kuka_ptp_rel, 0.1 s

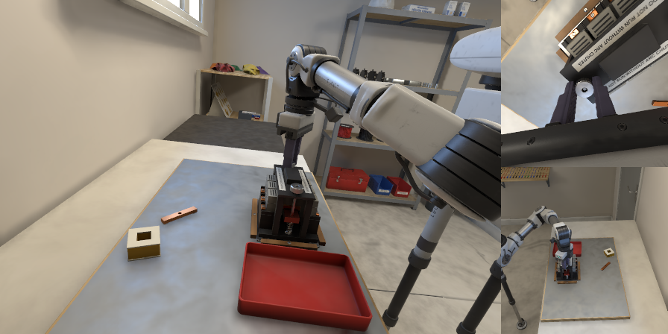R joints -56 103 67 120 66 102 138, 613 -47 150, 0 0 -100, 46 89 0, 24. Torso joints 556. Base. Camera 706 539 364, 0 -93 -38, -99 -5 10

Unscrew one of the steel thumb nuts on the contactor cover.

PTP_REL {A1 -0.73, A2 1.76, A3 0.97, A4 -0.08, A5 -0.91, A6 -1.81, A7 -11.09}
GRIP(12.0)
